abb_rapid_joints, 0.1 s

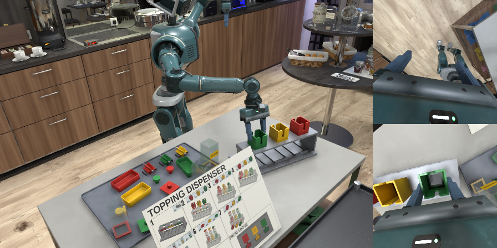R joints 78 74 -80 78 -108 80 61, 483 -572 159, 15 -24 -96, -83 -56 1, 55. L joints 157 64 -117 116 -50 110 -128, 300 292 430, 0 0 -100, 0 -100 0, 110. Torso joints 494. Base. Camera 425 -1632 831, -19 84 -50, 98 18 -6
T_ROB_R: MoveAbsJ [77.7,74.3,-79.8,78.4,-107.8,80.1,61.1], vmax, fine, tool0;
T_ROB_R: g_MoveTo 55.4;
T_ROB_L: MoveAbsJ [157.0,64.4,-116.5,115.7,-49.9,109.8,-128.0], vmax, fine, tool0;
T_ROB_L: g_MoveTo 110.0;
Set_torso [494.1];
Set_base [0.0,0.0,0.0];

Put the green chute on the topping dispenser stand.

T_ROB_R: MoveAbsJ [77.6,74.3,-79.8,78.4,-107.8,80.0,61.1], vmax, fine, tool0;
T_ROB_R: g_MoveTo 68.4;
T_ROB_L: MoveAbsJ [157.0,64.3,-116.5,115.7,-49.9,109.8,-128.0], vmax, fine, tool0;
Set_base [-0.1,-0.2,0.0];
